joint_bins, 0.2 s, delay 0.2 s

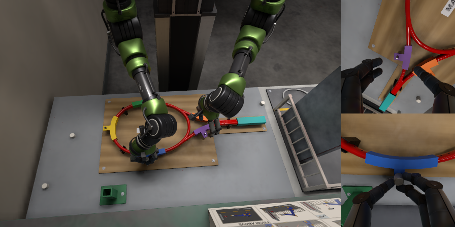R joints -18 -6 87 -41 -82 -70, 436 -187 66, 15 2 -99, -14 99 0, 7, tips 0 -15 145, 12 16 147, -12 2 144. L joints -29 -10 101 24 -109 56, 325 60 115, 16 8 -98, -91 -36 -18, 63, tips 0 41 145, 12 -39 147, -12 -39 147. Torso joints 845. Base. Camera 630 -123 825, -46 5 -89, 7 100 2

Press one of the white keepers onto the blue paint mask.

128 127 134 128 124 125 57 128 122 128 128 133 128 128 140 129 128 128 128 128 128 128 129 128 128 128 128 128 128 128 128 128 128 128 128 128
